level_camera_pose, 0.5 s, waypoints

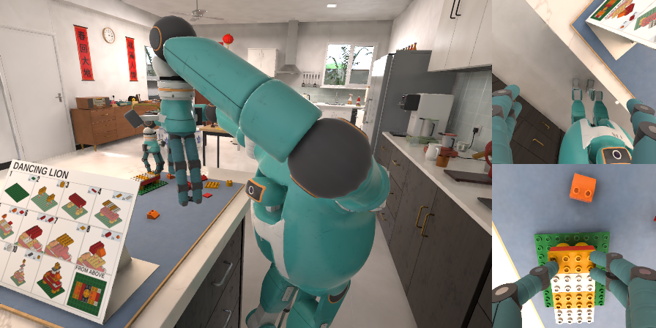R -431 424 1163, 0 100 -1, 88 -1 -47, 37, tips 0 -27 145, 12 27 146, -12 27 146. L -116 180 445, 0 100 0, -44 0 90, 126, tips 0 75 145, 12 -74 147, -12 -74 147. Base. Camera 502, 1 31 95, 100 -4 0
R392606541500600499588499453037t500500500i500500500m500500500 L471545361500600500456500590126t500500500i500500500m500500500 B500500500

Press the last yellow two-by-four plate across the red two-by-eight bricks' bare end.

R392605541500600500589500454053t500492501i500507501m500508501
